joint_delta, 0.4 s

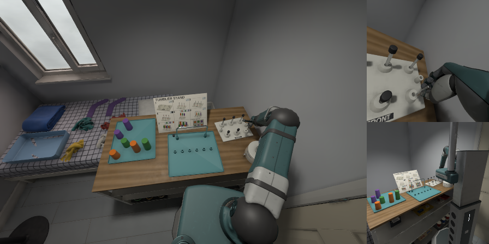R joints 19 71 73 0 0, 715 -204 104, -1 1 -100, 95 -32 -1, 0, tips 15 40 124, 24 56 126, 6 52 124. Torso joints 815. Base. Camera 14 187 959, 59 12 -79, 20 -98 0

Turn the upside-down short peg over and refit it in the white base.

R500526479489499500t502508497i498492497m500499500 B500500500
